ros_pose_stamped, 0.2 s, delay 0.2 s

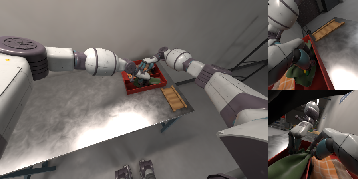R 717 -236 85, -35 53 -77, 5 83 55, 0, tips 21 53 151, 33 68 154, 5 68 154. L 623 -215 40, 0 -1 -100, -3 100 -1, 0, tips 22 -54 150, 24 -71 155, 9 -56 78. Base. Head -14 54. Camera 162 -18 674, 56 -14 -81, -25 -97 0
right_pose: {position: {x: 0.7167, y: -0.2358, z: 0.0851}, orientation: {x: 0.027, y: -0.941, z: -0.287, w: 0.177}}
right_gripper: {position: 0.0000}
right_thumb: {thumb_x: 0.0214, thumb_y: 0.0531, thumb_z: 0.1508}
right_index: {index_x: 0.0325, index_y: 0.0680, index_z: 0.1537}
right_middle: {middle_x: 0.0050, middle_y: 0.0677, middle_z: 0.1536}
left_pose: {position: {x: 0.6225, y: -0.2155, z: 0.0402}, orientation: {x: 0.016, y: -1.000, z: 0.007, w: 0.003}}
left_gripper: {position: 0.0000}
left_thumb: {thumb_x: 0.0217, thumb_y: -0.0544, thumb_z: 0.1503}
left_index: {index_x: 0.0242, index_y: -0.0713, index_z: 0.1549}
left_middle: {middle_x: 0.0089, middle_y: -0.0559, middle_z: 0.0784}
base: {forward: 0.0000, left: 0.0000, turn_left: 0.000}
head: {pan: -0.250, tilt: 0.951}

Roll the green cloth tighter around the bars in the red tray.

right_pose: {position: {x: 0.7174, y: -0.2354, z: 0.0845}, orientation: {x: 0.027, y: -0.941, z: -0.287, w: 0.178}}
right_thumb: {thumb_x: 0.0249, thumb_y: 0.0771, thumb_z: 0.1396}
right_index: {index_x: 0.0294, index_y: 0.0494, index_z: 0.1452}
right_middle: {middle_x: 0.0060, middle_y: 0.0588, middle_z: 0.1492}
left_pose: {position: {x: 0.6225, y: -0.2143, z: 0.0385}, orientation: {x: 0.016, y: -1.000, z: 0.008, w: 0.003}}
left_thumb: {thumb_x: 0.0246, thumb_y: -0.0714, thumb_z: 0.1433}
left_index: {index_x: 0.0292, index_y: -0.0452, index_z: 0.1440}
left_middle: {middle_x: 0.0089, middle_y: -0.0564, middle_z: 0.0789}
head: {pan: -0.248, tilt: 0.951}
